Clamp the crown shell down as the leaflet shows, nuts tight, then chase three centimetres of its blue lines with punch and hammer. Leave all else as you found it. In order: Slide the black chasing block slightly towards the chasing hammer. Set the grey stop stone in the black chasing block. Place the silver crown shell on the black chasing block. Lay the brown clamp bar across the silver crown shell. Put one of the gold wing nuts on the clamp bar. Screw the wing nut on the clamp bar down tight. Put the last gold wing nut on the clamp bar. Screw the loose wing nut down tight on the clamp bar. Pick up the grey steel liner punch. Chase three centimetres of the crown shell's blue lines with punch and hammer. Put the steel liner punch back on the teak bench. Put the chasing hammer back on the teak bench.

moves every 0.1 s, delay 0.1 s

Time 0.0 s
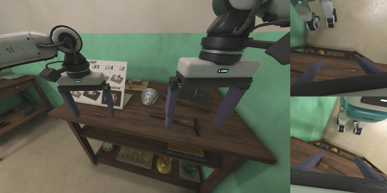C533 R532555294500600500400500498128e602500269 L448571321500600500400500497128e391516274 E498532

hold
E490507
E469523
E446539
E437546
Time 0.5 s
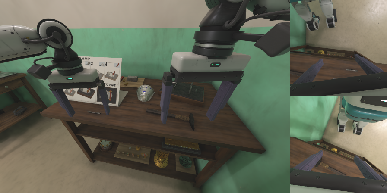C536 R527553296500600500400500491128e599499277 L441569317500600500400500490128e388514266 E494535

E450536
hold
hold
hold
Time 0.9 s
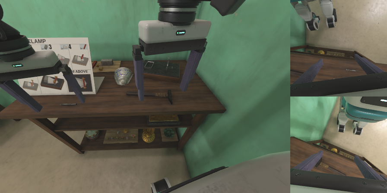C544 R512550302500600500404500471128e586495297 L424566305500600500404500471128e382511245 E482544

hold
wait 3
R500498500 L500498500
R500493500e500493500 L500493500e500493500
R500487500e500486500 L500487500e500486500
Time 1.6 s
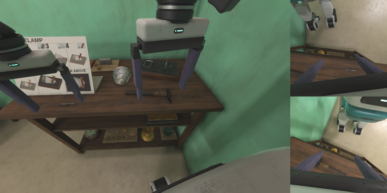C544 R512549302500600500405500470128e586495298 L424565305500600500405500470128e382510244 E482544

R500482500e500481500 L500482500e500481500
R500478500e500479500 L500478500e500479500
R500473500e499477499 L500473500e501477500
R500476500e499479499 L500476500e501478500
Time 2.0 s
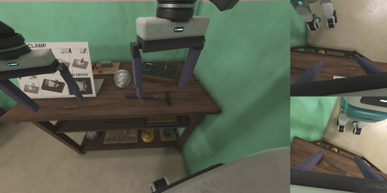C544 R512549302500600500405500470128e586495298 L424565305500600500405500470128e382510244 E482544

R500481500e500481500 L500481500e500481500
R500482500e500481501 L500482500e500482500
R500481500e500480500 L500480500e500480500
R500480500e500480500 L500479500e500480500
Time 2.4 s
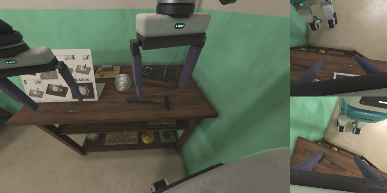C544 R512548302500600500405500470128e586494298 L424564305500600500405500470128e382510244 E482544

R500479500e500480500 L500480500e500480500
R500481500e500481500 L500482500e500481500
R500482500e500481500 L500482500e500481500
R500481500e500481500 L500481500e500481500
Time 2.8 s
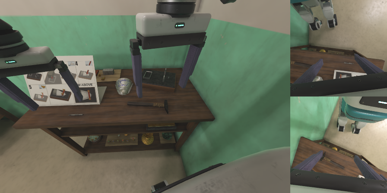C544 R512548302500600500405500470128e586494298 L424564305500600500405500470128e382510244 E482544

R500481500e500481500 L500481500e500481500
R500482500e500481500 L500482500e500481500
R500482500e500481500 L500481500e500481500
R500481500e500481500 L500481500e500481500
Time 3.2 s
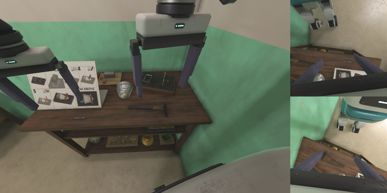C544 R512548302500600500405500470128e586494298 L424564305500600500405500470128e382510244 E482544

R500483500e501482501 L500483500e499482500
R500488500e501484501 L500488500e499484500
R500494500e501491501 L500495500
R500499500 L500499500
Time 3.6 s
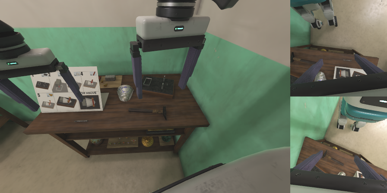C544 R512549302500600500405500470128e586495298 L424565305500600500405500470128e382510244 E482544

hold
hold
hold
hold
B500500503
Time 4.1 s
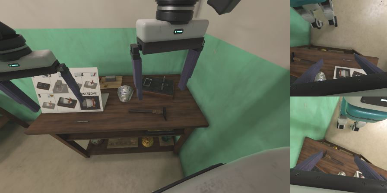C544 R512550302500600500405500470128e586495298 L424566305500600500405500470128e382510244 E482544

B500500511
B500500520
B500500530
L499500499 B500500539
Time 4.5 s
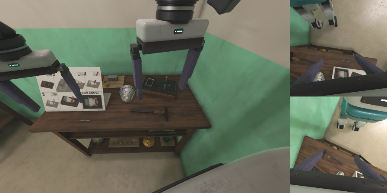C544 R512550302500600500405500470128e586495298 L424566305500600500405500470128e381510244 E482544

B500500547
B500500554
R499500500 L499500500 B500500561
B500500566
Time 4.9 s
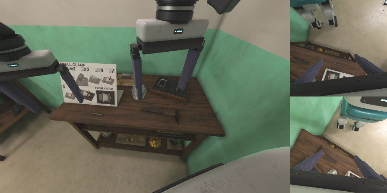C544 R512550302500600500405500470128e586495298 L423566305500600500405500470128e381510243 E482544

B500500571
B500500575
B500500578
B500500579
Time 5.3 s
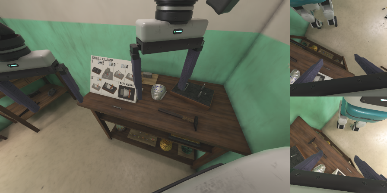C544 R512550302500600500405500470128e586495298 L423566305500600500405500470128e381510243 E482544

L500500499 B500500579
B500500578
B500500575
B500500572
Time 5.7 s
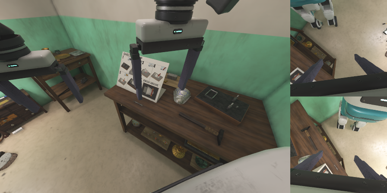C544 R512550302500600500405500470128e586495298 L423566304500600500405500470128e381511243 E482544

B500500568
B500500562
B500500556
B500500549
